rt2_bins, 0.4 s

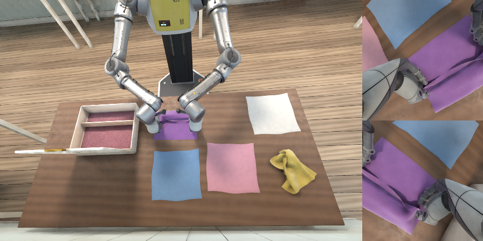R 670 -113 36, -69 0 -72, 72 0 -69, 17, tips 16 34 134, 25 67 135, 6 67 135, -11 67 131. L 671 98 36, -69 1 -72, -72 0 69, 13, tips 16 -36 134, 25 -65 135, 6 -65 135, -11 -66 131. Base. Camera 1143 103 999, -44 -7 -89, 1 100 -9

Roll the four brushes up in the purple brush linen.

0 139 129 143 128 103 128 196 128 126 128 128 130 128 128 130 128 128 130 128 139 130 143 127 102 125 205 128 130 128 128 126 128 128 126 128 128 126 128 128 128 128
